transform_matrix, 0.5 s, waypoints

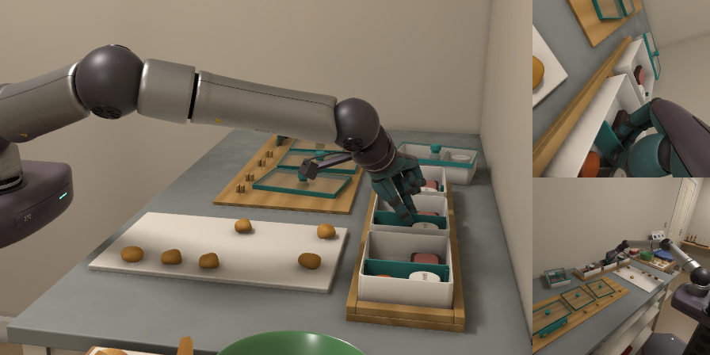R 780 108 903, 49 5 -87, -3 100 4, 0, tips 15 40 124, 24 54 125, 7 54 125, -10 43 56, -22 41 51. Base. Camera 800 -1045 1322, -21 93 -30, 97 22 0
matrix: -0.870 -0.034 0.492 0.780 -0.011 0.999 0.051 0.108 -0.493 0.039 -0.869 0.903; gripper: 0.000; thumb: 0.015 0.040 0.124; index: 0.024 0.054 0.125; middle: 0.007 0.054 0.125; ring: -0.010 0.043 0.056; little: -0.022 0.041 0.051
base: 0.000 0.000 0.000

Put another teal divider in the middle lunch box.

matrix: -0.866 -0.035 0.498 0.780 -0.010 0.999 0.052 0.109 -0.499 0.040 -0.865 0.899; thumb: 0.016 0.052 0.120; index: 0.023 0.049 0.123; middle: 0.006 0.048 0.122; ring: -0.010 0.042 0.056; little: -0.021 0.041 0.051
